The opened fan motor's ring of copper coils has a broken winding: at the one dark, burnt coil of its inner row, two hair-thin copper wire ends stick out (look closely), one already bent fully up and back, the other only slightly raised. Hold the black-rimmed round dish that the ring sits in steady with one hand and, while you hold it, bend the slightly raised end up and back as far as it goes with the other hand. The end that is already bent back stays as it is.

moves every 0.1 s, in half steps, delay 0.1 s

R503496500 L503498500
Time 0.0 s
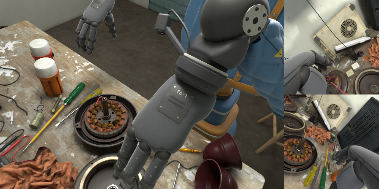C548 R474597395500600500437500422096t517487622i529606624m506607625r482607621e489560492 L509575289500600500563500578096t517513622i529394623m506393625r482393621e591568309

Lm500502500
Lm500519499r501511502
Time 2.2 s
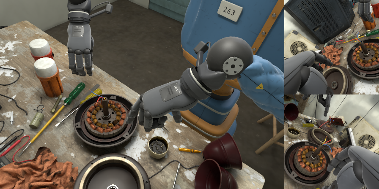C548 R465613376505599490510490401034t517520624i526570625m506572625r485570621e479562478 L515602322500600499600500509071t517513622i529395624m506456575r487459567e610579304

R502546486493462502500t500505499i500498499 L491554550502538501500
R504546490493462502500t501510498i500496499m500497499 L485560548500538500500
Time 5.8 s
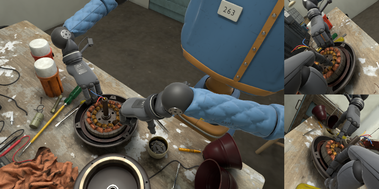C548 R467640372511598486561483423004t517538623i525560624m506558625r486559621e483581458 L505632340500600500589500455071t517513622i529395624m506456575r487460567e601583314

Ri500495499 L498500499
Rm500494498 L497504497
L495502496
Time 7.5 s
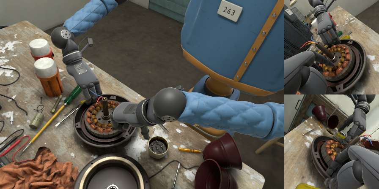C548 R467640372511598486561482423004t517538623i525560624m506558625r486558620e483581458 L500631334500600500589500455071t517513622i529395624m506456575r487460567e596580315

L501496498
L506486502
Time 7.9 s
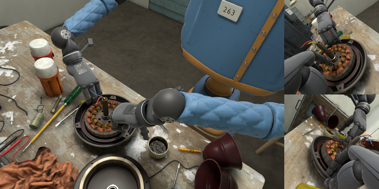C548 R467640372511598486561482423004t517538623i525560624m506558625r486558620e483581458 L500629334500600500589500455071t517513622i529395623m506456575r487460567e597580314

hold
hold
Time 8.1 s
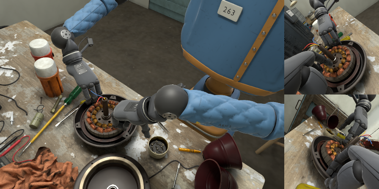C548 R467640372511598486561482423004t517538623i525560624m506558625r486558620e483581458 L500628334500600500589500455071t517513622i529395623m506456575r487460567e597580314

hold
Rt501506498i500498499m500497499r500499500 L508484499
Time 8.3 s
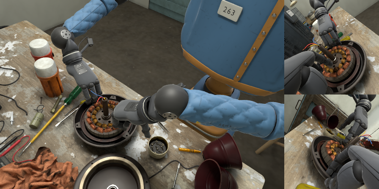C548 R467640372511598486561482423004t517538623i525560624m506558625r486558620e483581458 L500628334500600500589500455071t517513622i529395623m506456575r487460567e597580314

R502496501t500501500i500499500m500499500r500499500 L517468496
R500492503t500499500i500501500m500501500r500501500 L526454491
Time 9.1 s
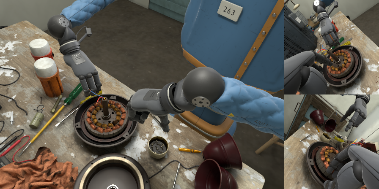C548 R466626373510599486561483422025t517527623i526570624m506568624r486567621e480576462 L513609328500600500589500455071t517513622i529395623m506456575r487460567e608575302

R496412510i501508500m500510500 L536462483
R496426507t500494500i500502500 L530468484
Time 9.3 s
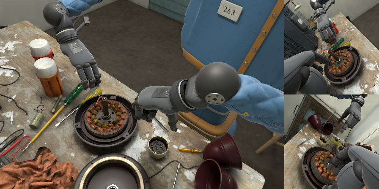C548 R465616374510599486561483422041t517519624i526578625m506575625r485575621e478572464 L517605326500600500589500455071t517513622i529395623m506456575r487460567e611574300

R498446506 L525474487
R499470504 L515486492
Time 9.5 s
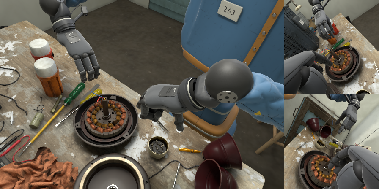C548 R465610374511599486561483422044t517517624i526577624m506578624r485577621e477569465 L519602325500600500589500455071t517513622i529395623m506456575r487460567e613573298

R503488503 L505494497
hold
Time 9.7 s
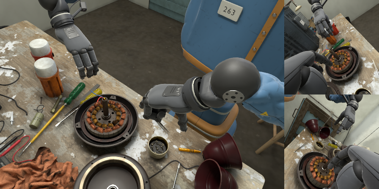C548 R465609375511598486561483422045t517516623i526577624m506578624r485577621e477569465 L520602324500600500589500455071t517513622i529395623m506456575r487460567e613573298

hold
hold
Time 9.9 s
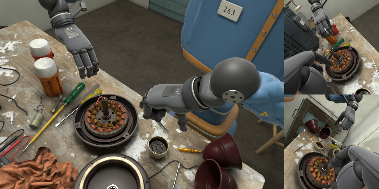C548 R465609375511598486561483422045t517516623i526577624m506578624r485577621e477569465 L520602324500600500589500455071t517513622i529395623m506456575r487460567e613573298

hold
hold
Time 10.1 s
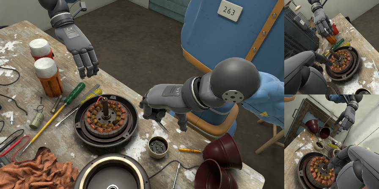C548 R465609375511598486561483422045t517516623i526577624m506578624r485577621e477569465 L520602324500600500589500455071t517513622i529395623m506456575r487460567e613573298

hold
hold
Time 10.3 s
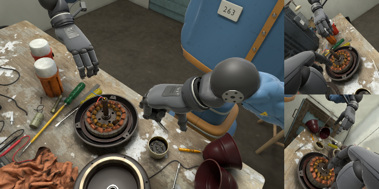C548 R465609375511598486561483422045t517516623i526577624m506578624r485577621e477569465 L520602324500600500589500455071t517513622i529395623m506456575r487460567e613573298

hold
hold
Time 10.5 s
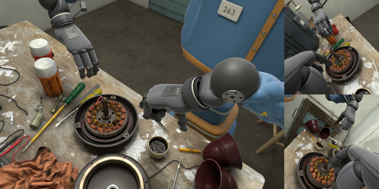C548 R465609375511598486561483422045t517516623i526577624m506578624r485577621e477569465 L520602324500600500589500455071t517513622i529395623m506456575r487460567e613573298

done
